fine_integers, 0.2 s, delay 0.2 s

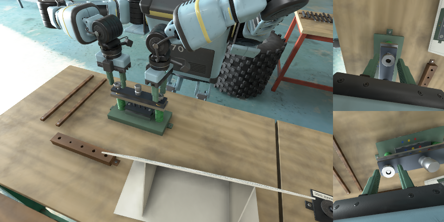R 393 -183 161, 0 0 -100, 0 100 0, 42. L 393 -8 161, 0 0 -100, 99 -13 0, 44. Base. Camera 895 190 617, -67 -22 -71, -35 94 4
39321,-18317,16072,8,31410,37,4227,39313,-818,16101,23580,20741,8,4395,0,0,0

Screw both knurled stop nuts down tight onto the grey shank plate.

39349,-18315,16056,12,31421,38,1827,39327,-804,16091,23578,20743,1,1795,12,11,0
